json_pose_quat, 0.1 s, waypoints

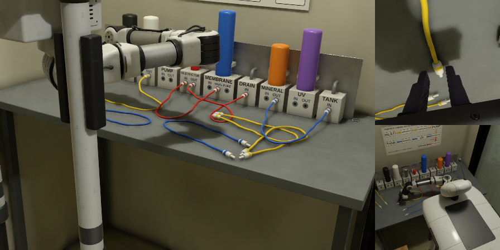R 644 303 34, 1 50 -87, -100 1 -1, 26. Base. Camera -470 -717 479, 81 46 -36, 51 -86 4
{"arm": {"position": [0.644, 0.303, 0.034], "rotation": [0.185, -0.681, 0.685, 0.180], "gripper": 0.026}, "base": [0.000, 0.000, 0.000]}

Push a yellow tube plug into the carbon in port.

{"arm": {"position": [0.643, 0.309, 0.016]}}
